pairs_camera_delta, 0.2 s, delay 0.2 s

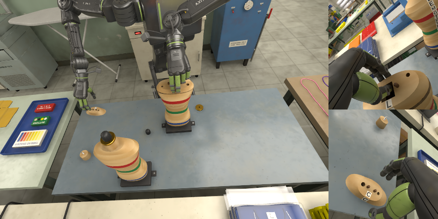R -420 -39 947, 9 60 80, -17 80 -58, 69, tips 15 5 124, 24 89 125, 6 89 125, -10 40 66, -21 39 60. L 42 -82 622, 12 74 66, -3 -66 75, 10, tips 14 -33 124, 24 -57 126, 6 -58 125, -10 -43 56, -22 -41 51. Base. Camera 738, -11 -61 -78

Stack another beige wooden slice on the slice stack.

R: position x=+0 y=+0 z=+2 grip=+1 thumb thumb_x=+0 thumb_y=-1 thumb_z=+0 index index_x=+0 index_y=+0 index_z=+0 middle middle_x=+0 middle_y=+0 middle_z=+0 ring ring_x=+0 ring_y=+0 ring_z=+0 little little_x=+0 little_y=+0 little_z=+0 | L: position x=+2 y=+8 z=+13 rotation rx=+0.2 ry=+0.1 rz=+0.0 grip=-10 thumb thumb_x=+3 thumb_y=-22 thumb_z=-8 index index_x=-3 index_y=+15 index_z=-6 middle middle_x=+0 middle_y=+9 middle_z=-4 ring ring_x=+0 ring_y=+0 ring_z=+0 little little_x=+1 little_y=+1 little_z=+1 | base forward=+0 left=+0 turn_left=+0.0
